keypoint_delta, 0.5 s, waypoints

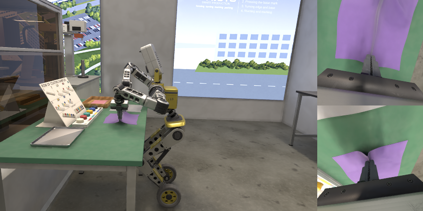R -243 418 1651, 0 96 -29, 100 0 0, 2. L -242 418 1446, -1 96 29, 100 1 1, 2. Base. Camera 460, 1 22 98, 100 -5 0

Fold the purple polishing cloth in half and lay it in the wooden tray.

R498408507495500501504500501 L499408506505501500496501500 B500500500
